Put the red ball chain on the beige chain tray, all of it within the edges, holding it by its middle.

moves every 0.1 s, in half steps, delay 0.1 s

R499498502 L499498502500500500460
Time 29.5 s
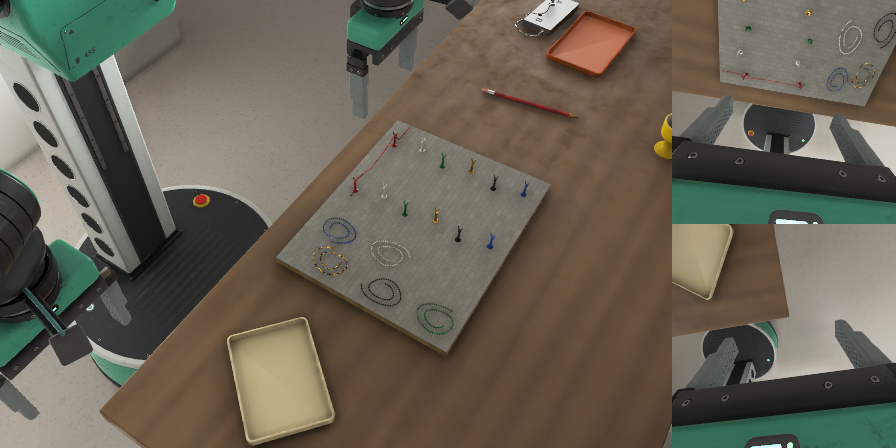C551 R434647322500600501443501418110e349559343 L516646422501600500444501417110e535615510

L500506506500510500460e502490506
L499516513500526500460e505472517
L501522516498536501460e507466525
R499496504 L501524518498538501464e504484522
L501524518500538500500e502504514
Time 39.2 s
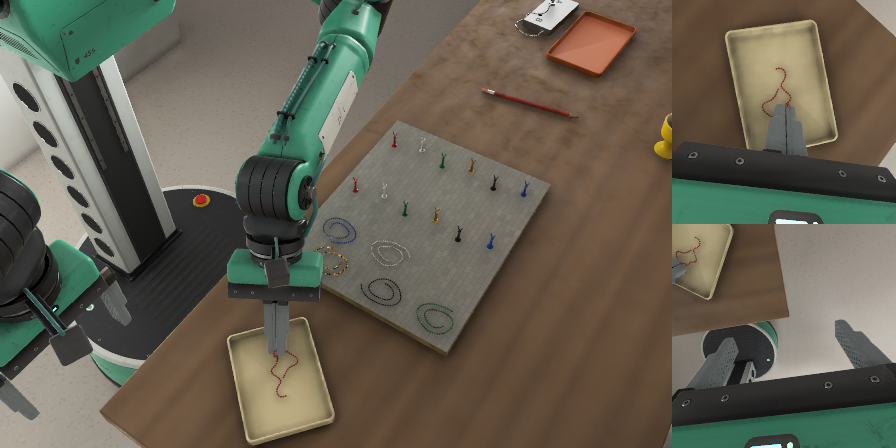C551 R434647322500600501443501418110e349559343 L478689346496587450400500507000e507635464

L499500502
hold
hold
L501496504500500500540
L499494504
L499488504
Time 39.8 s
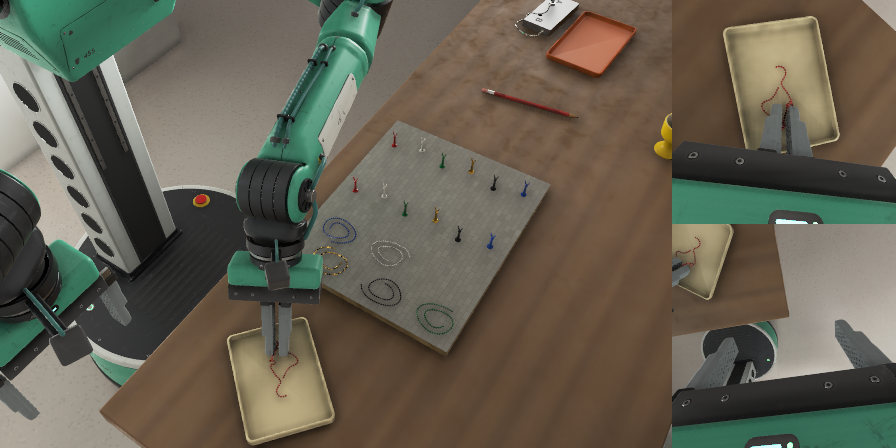C551 R434647322500600501443501418110e349559343 L478690347496587450400500507017e506636464

L500478506
L499456513
L499434517
L502414522
L500404523e521446509
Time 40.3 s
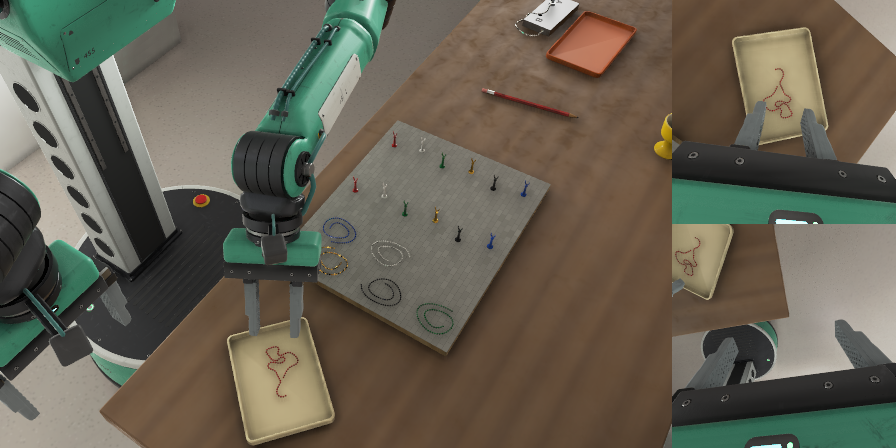C551 R434647322500600501443501418110e349559343 L478679349496587450400500507040e509632465

L500410521e516450506
L499426519e509466502
L498458513e504480501
Le499494496
hold
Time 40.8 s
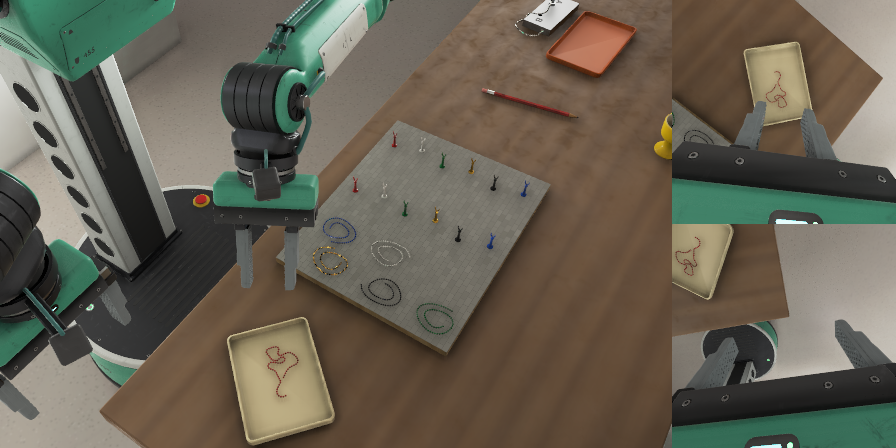C551 R434647322500600501443501418110e349559343 L478661353496587450400500507040e514621468

L501498502
hold
hold
hold
hold
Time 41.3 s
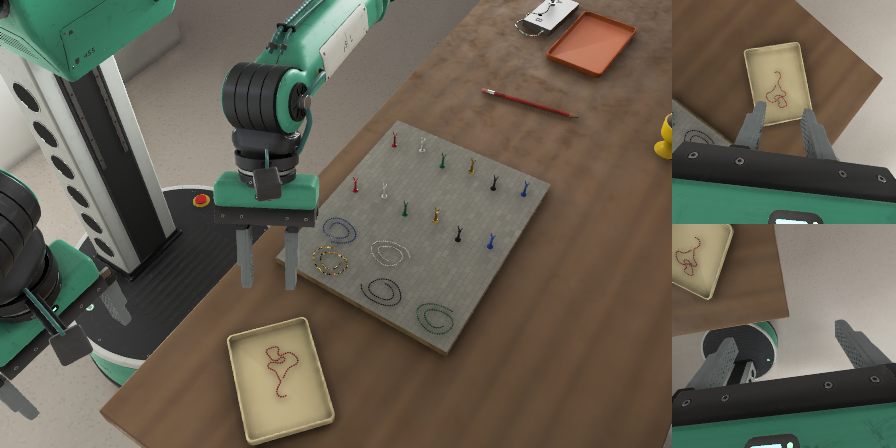C551 R434647322500600501443501418110e349559343 L479661353496587450400500507040e514621468

hold
hold
hold
hold
hold
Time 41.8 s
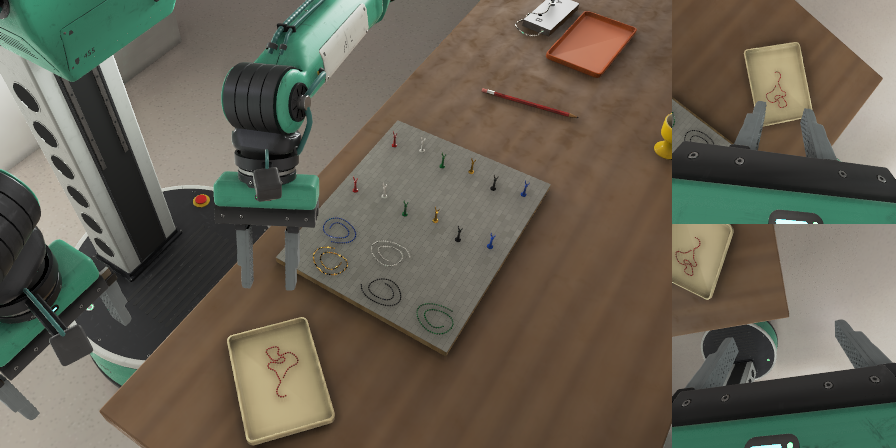C551 R434647322500600501443501418110e349559343 L479661353496587450400500507040e514621468

done
